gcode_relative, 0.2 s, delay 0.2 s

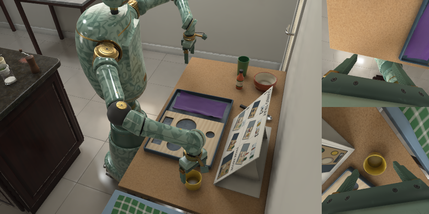R 446 -553 87, 0 0 -100, -70 -72 0, 98. L 380 202 168, 0 0 -100, -24 -97 0, 100. Base. Camera 486 -1242 1111, -15 72 -68, 99 14 -8

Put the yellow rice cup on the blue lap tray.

T1 G91 G1 X-0.7 Y0.4 Z-22.5
